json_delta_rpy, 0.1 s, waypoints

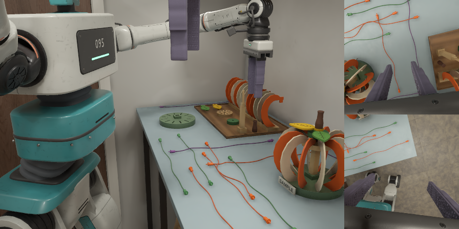R 396 -191 404, 0 0 -100, 0 -100 0, 128. L 537 298 212, 0 -1 -100, -32 95 -1, 46. Base. Camera 487 -731 459, -20 93 -30, 98 21 -2

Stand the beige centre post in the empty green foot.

{"right": {"rotation": {"roll": -0.1, "pitch": 0.0, "yaw": 0.0}}, "left": {"position": {"x": -23.0, "y": 108.2, "z": -7.5}, "rotation": {"roll": 0.4, "pitch": 0.2, "yaw": 1.9}}, "base": {"forward": -0.2, "left": 0.0, "turn_left": 0.0}}
